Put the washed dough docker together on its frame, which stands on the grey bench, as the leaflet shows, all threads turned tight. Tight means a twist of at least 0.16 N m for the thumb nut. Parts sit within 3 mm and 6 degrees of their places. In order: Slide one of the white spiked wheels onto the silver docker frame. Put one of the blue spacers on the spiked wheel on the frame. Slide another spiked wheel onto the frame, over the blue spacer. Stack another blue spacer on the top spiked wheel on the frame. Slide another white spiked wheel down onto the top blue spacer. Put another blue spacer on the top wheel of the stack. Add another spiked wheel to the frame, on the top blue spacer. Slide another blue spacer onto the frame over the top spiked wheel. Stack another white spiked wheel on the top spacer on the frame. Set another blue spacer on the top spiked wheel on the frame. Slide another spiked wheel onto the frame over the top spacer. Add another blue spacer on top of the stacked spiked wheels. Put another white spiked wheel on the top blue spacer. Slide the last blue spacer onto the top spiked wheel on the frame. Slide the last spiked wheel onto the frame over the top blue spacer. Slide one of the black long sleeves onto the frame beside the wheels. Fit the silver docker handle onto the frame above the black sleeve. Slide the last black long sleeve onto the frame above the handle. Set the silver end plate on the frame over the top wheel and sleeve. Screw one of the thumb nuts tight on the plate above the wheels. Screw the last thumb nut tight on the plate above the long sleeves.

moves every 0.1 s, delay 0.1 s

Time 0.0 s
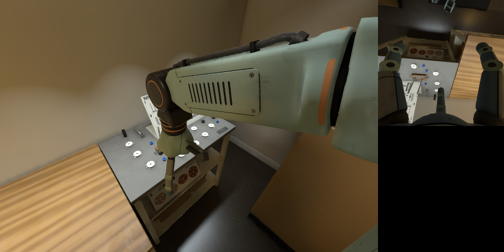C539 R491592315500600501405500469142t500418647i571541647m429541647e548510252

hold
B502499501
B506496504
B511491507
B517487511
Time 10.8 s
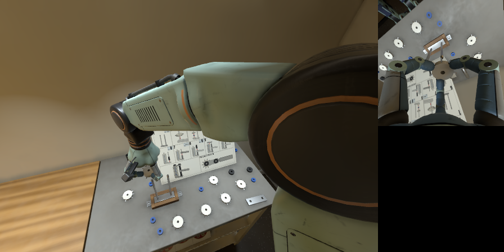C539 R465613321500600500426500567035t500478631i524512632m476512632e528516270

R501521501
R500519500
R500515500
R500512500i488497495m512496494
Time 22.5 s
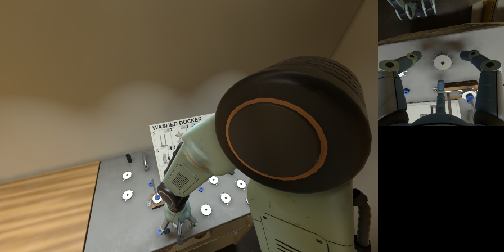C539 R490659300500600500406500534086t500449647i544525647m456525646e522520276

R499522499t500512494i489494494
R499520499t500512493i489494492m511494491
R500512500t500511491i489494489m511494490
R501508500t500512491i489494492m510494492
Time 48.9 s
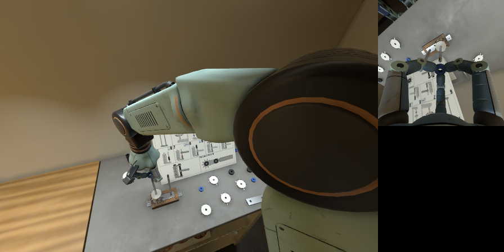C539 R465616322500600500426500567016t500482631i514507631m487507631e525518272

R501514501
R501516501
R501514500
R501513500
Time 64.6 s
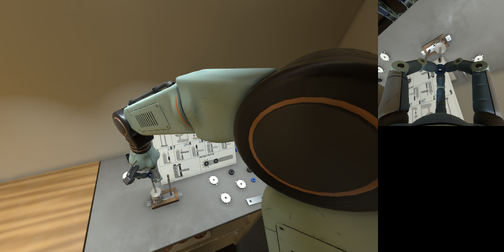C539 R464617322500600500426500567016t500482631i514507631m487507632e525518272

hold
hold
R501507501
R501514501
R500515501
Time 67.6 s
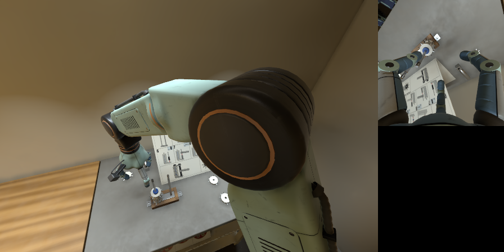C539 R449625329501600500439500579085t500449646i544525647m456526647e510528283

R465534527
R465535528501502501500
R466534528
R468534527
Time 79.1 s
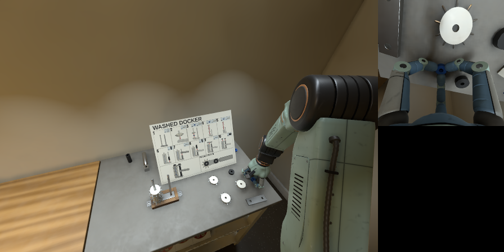C539 R581668347500600500490500599017t500482632i514508632m486507632e562533304

R497486499t500509493i486492489
R487478497t500509494
R476474495500499500500
R465474492499497500500
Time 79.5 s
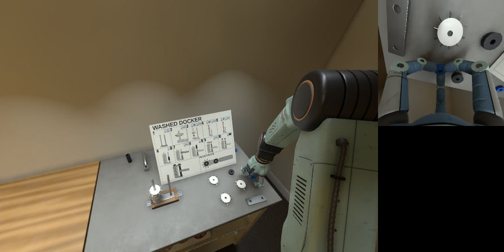C539 R577661347500600500489500599016t500482631i513507631m487507631e559529300

R458476491499497500500
R455478491500497500500
R454479490500496501500
R454479490500496501500
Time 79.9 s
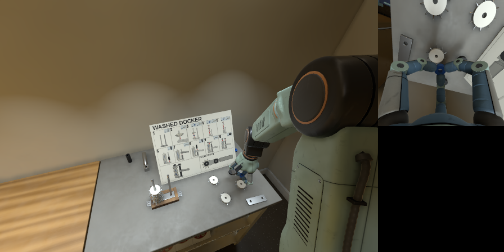C539 R559651343501600500485500599016t500482631i513507631m487507631e551522290

R454480490499497501500
R453480490499497501500
R454480491500497501500
R454480491500496501500
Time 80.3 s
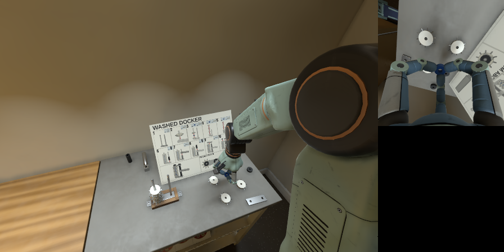C539 R537641338501600501479500598016t500482631i513507631m487507631e543516277

R454481490499496501500
R454480490499497500500
R454480491500497500500
R453480491500497501500
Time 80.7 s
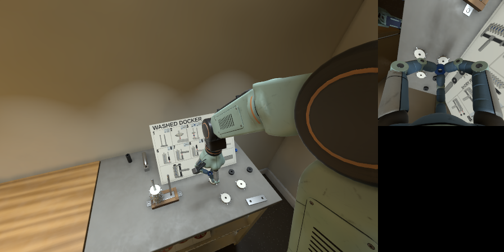C539 R519633334501600500475500597016t500482631i513507631m487507631e540515272

R453481491499496501500
R453481490499496501500
R453482490500496501500
R453484490500496501500
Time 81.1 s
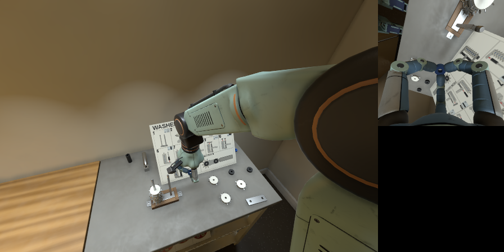C539 R499625330501600500469500595016t500482631i513507631m487507631e538514269

R453486490499496501500
R453488490499496501500
R456491490500496501500
R463494491500497500500
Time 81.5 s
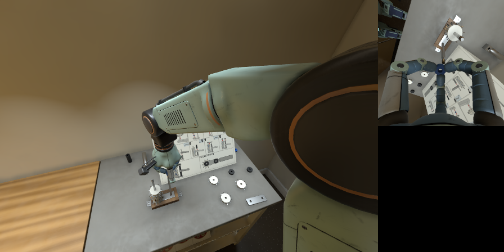C539 R476618325500600500463500593016t500482631i513507631m487507631e531516271

R469495493500497500500i486491489m513492490
R477496495
R483497496500498501500
R491499497
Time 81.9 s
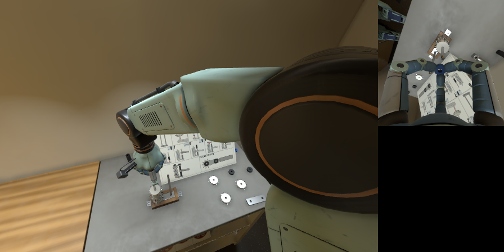C539 R465617322501600500460500592016t500482631i513507631m487507631e526517272

hold
hold
hold
hold
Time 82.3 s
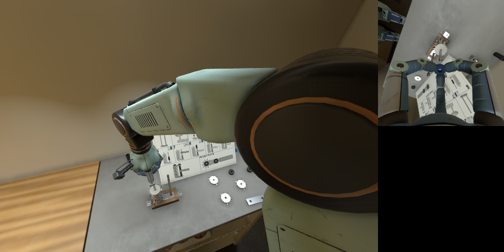C539 R465617322500600500460500591016t500482631i513507631m487507631e526517272

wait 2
R501507501
R501514502
R500516502
R500514501
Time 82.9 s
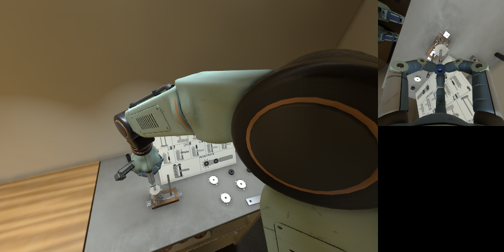C539 R465620323500600500460500591016t500482631i513507631m487507631e524518274

R500513500
R501512500
R500512500
R500511500
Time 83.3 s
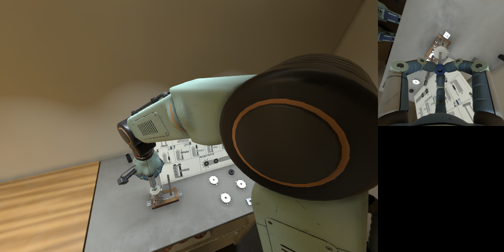C539 R465625323500600500460500591016t500482631i513507631m487507631e523519275

R500507500
hold
Rt500508496i487491489m513492490
hold
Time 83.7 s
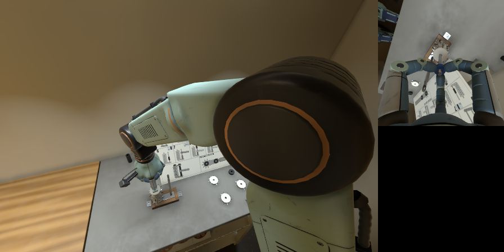C539 R465628323500600500460500591015t500482631i513507631m487506631e522520276

R500503500t500506497i490493492m510494493
R500518500t500502499i496498498m503498498
R500533500t500499500i501501500m499501500
R500535500t500497500i503502500m497502500
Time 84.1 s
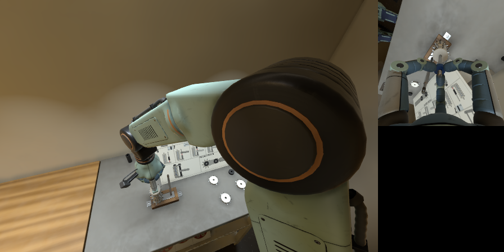C539 R465631323500600500459500591016t500481631i514506631m487506631e521521277

R500525500t500495500i504503500m496503500
R500504499t500486502i516510503m483510503
R500484499t500483510i524515515m475515515
R500467500t500474515i522514513m477514513
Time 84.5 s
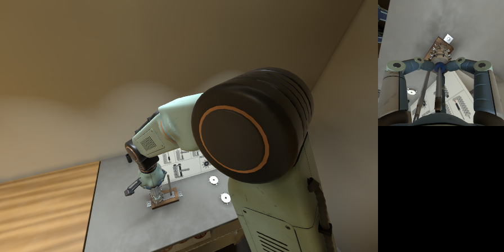C539 R465640323500600500459500591037t500472633i523512634m477512634e518523279

R501457501i514509509
R505452502500501500500i508505503m492505503
R511457505499502500500t500495502
R526479512499505500500t500499500
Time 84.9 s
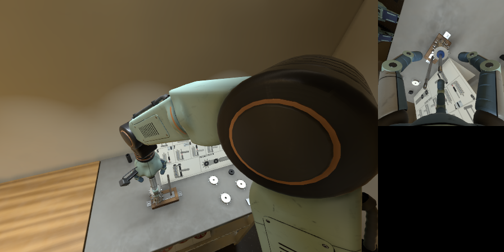C539 R466624323500600501460499592081t500450647i541524646m459524645e524519274

R540504518500507500500t500500499
R545518520500507499500
R546523519500507499500
R546526517500506500500
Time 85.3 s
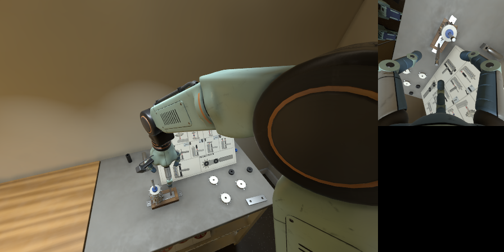C539 R483623331500600500469500595085t500449647i544525647m456525646e531517274

R545527515501504500500
R545527514501504499500
R545527513500504499500
R545528513500503499500
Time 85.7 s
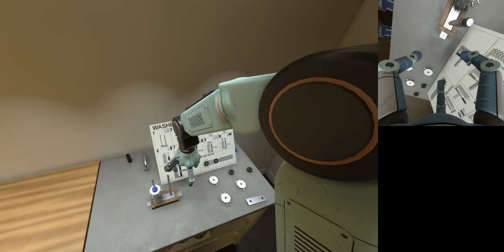C539 R503635337500600500476500597085t500449647i544525647m456525646e535518279

R544528513501503499500
R542528512501503500500
R539529511500503500500
R531528509
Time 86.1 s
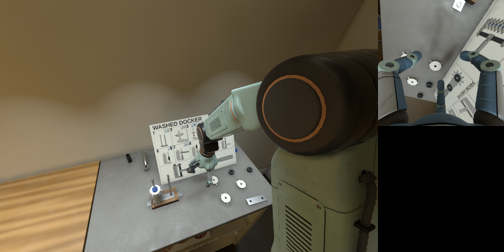C539 R520646342499600500480500598085t500449647i544525647m456525646e537520285

R523525507501501499500
R514521504501501499500
R507516502
R502509501
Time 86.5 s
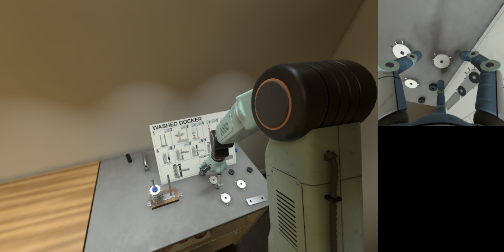C539 R530657345500600500482500598085t500449647i544525647m456525646e539525293

R500503500
hold
hold
hold
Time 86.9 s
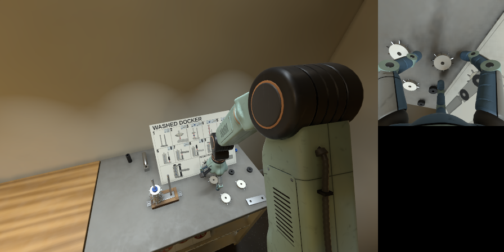C539 R531659345500600500482500598085t500449647i544525647m456525646e538526295

R500512500t500511496i490494494m511494494
R500523501t500512494
R500520501t500512493i490494492m511494492
R500512501t500511491i489493490m512493490
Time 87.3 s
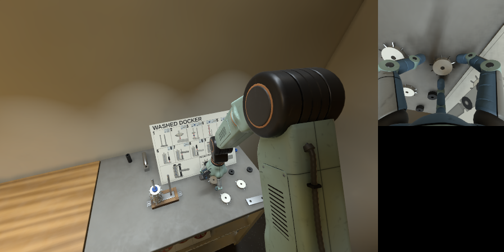C539 R531665345500600500482500598064t500460642i535520642m465520641e538529299

R500508499t500512491i489494492m510494492
R500508501t500510494i490495495m509495495
Ri492496498m508496498
Rt500503500i503503501m501500500
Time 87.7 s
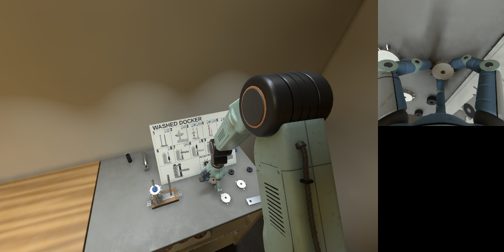C539 R531668345500600500482500598041t500472632i526513633m475513633e537531301

Rt500503500
Rt500505500
Rt500507500
Rt500500499i497500499m503500499
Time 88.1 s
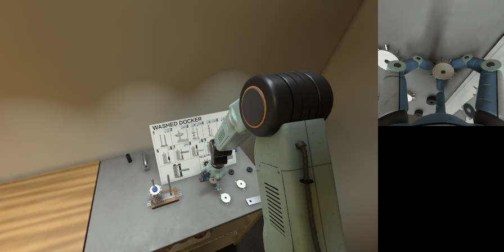C539 R531668345500600500482500598039t500476633i527514633m475513633e537531301

Rt500501498i493497497m507497497
R500501500t500504497i488495495m511495495
R499494500t500506497i488494495m512494494
R497485499
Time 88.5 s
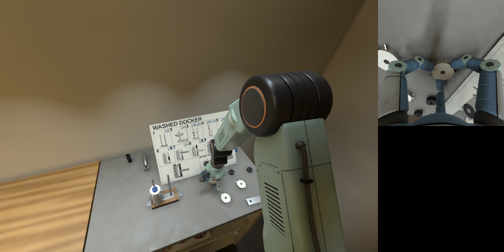C539 R531667345500600500482500598035t500478631i525513631m476512632e537530301

R490473496
R482466493500499500500
R473462491500497500500
R466462489499497500500
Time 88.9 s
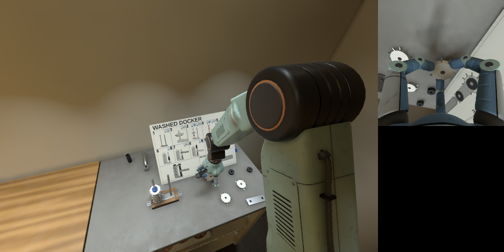C539 R525656343500600501481500598035t500478631i525512631m476512632e537525293

R463462488499497500500
R462463487500497501500
R462464487500497501500
R461465487499497500500
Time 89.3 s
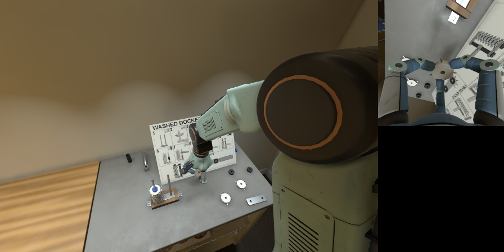C539 R509639338500600501477499597035t500478631i525512631m476512632e535519281

R461465487499497500500
R461466487499496501500i489497496m513495494
R459468485500495501500
R459471484500495500500
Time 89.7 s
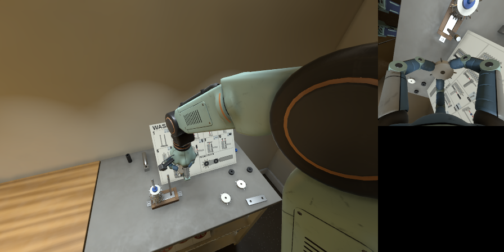C539 R490623331500600500470500596035t500478631i525513632m476512632e534515271

R458474483499495500500
R459478483499495501500
R465484485500495501500
R471487487500495500500
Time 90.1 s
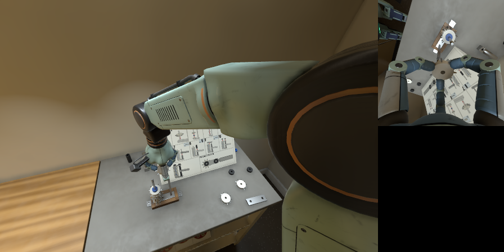C539 R474614325500600500464500593035t500478631i525513632m476512632e532515270

R478490491499496500500
R484493494
R491497496500499501500
hold
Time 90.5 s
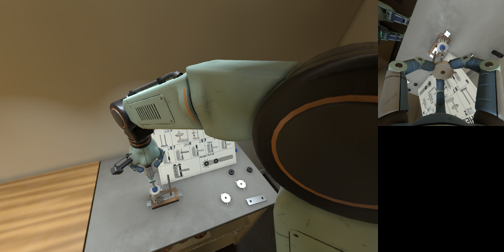C539 R465610321500600500460500592035t500478631i525513632m476512632e528516270

hold
hold
hold
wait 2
R501509501
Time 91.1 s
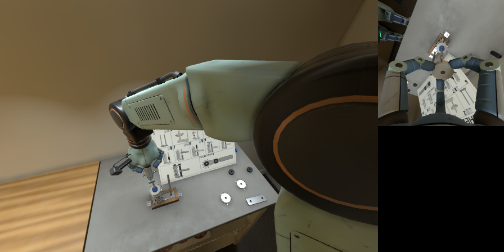C539 R465610321500600500460500591035t500478631i525513632m476512632e528516270

R501518501t500504498i488497495m513495493
R501522501
R501522500
R500519500
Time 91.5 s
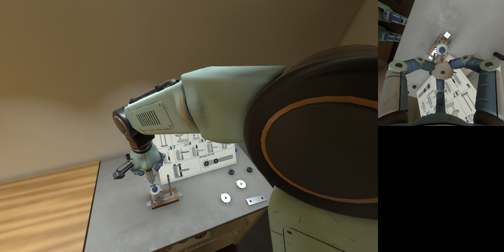C539 R466616321500600500460500591035t500478631i525513632m476512632e527517271

R500515500
R500513500
R500513500
R500512500
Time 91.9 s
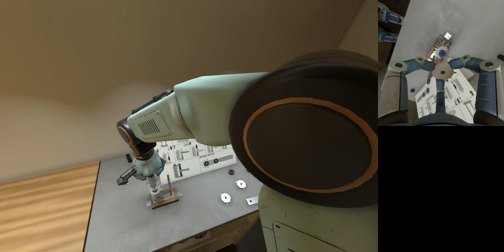C539 R466624321500600500460500591035t500478631i525513632m476512632e524519274

R500511500
R500507500
hold
hold
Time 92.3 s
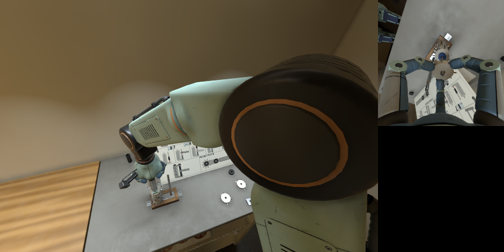C539 R466628321500600500460500591035t500478631i525513632m476512632e523519275

hold
R500516500t500502499i494499498m507497497
R500530500t500501500i499500500m501500500
R500531500t500498500i502501500m498501500
R500521500t500495501i503502502m496502500
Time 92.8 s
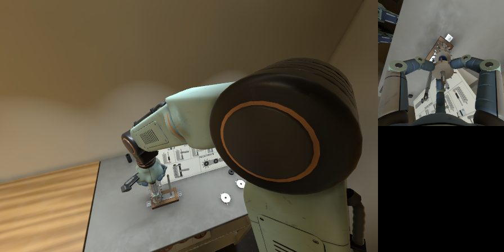C539 R466634321500600500459500591036t500478631i526513632m476512633e520521277

R500503500500500500500t500495500i503502503m496502501
R500484500
R500468500t500495500i500501498m499501499
R502458500i499500498m501501499
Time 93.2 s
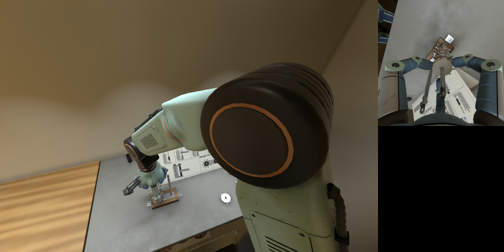C539 R466636321500600500460500591045t500473632i529515635m472514633e520521278

R508458504t500496501i499501498m501501499
R517463509
R531480516499501501500m500501500
R543497521499502501500
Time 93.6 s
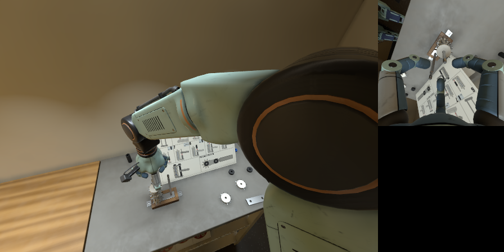C539 R471618324499600500460500591047t500469632i528516633m472515633e530516271

R548506524500502501500
R547510524500502501500
R547511523500502501500
R547511523500502501500
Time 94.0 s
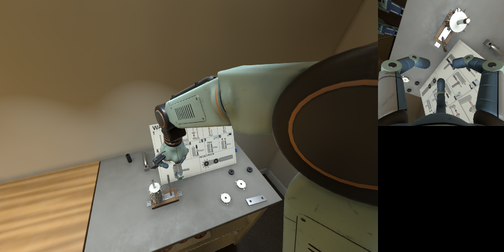C539 R489620333497600499462500593048t500469633i528516633m472516633e534515272

R548512523500502500500
R547512524500502500500
R547512524500502501500
R546511523500502501500
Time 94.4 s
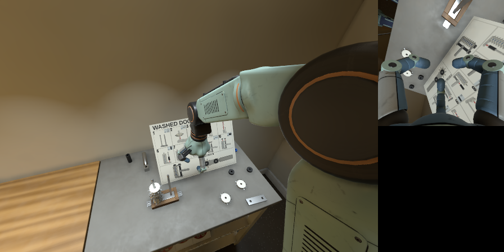C539 R509625343495600499465500594048t500469633i528516633m472516633e538516275

R547512524500502500500
R547512524500502500500
R547512523500502501500
R547511523500502501500
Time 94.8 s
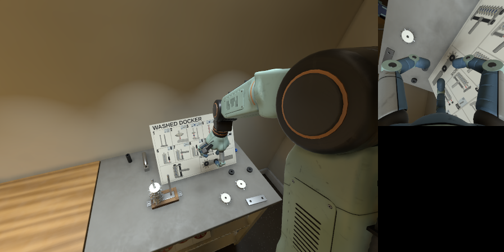C539 R532631354493600498468500595048t500469633i528516633m472516633e544520285

R547512524500502500500
R546512524500502500500
R546512524500502501500
R547512524500502501500
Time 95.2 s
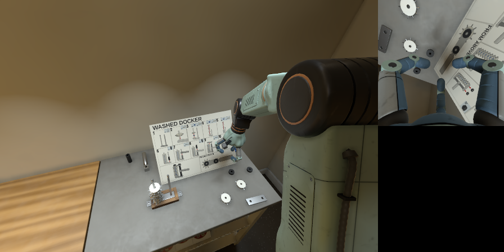C539 R550635363491600497471500596048t500469633i528516633m472516633e548524293

R546513524500502501500
R544513524500502500500
R539513523500503500500
R533512522
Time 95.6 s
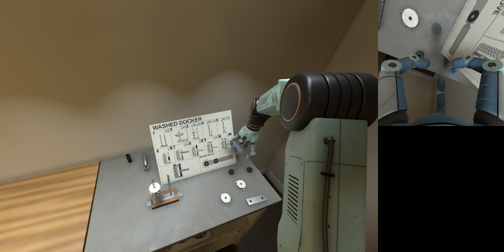C539 R570641373489599497473500596048t500469633i528516633m472516633e558532304

R524512521501502500500
R516514520500503500500
R506515520
R499517521
